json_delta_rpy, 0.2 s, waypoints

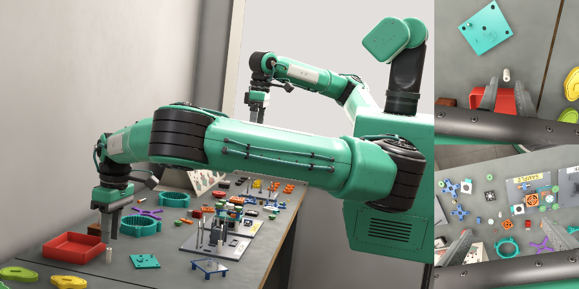R 442 -373 291, 0 0 -100, 0 100 0, 110. L 661 165 61, 0 0 -100, 11 99 0, 26. Base. Camera 156 1282 493, 23 -96 -15, -96 -25 10

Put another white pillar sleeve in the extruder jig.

{"right": {"rotation": {"roll": 0.1, "pitch": 0.0, "yaw": 0.0}}, "left": {"position": {"x": 0.4, "y": 0.1, "z": -18.8}}, "base": {"forward": -0.1, "left": -0.1, "turn_left": 0.0}}
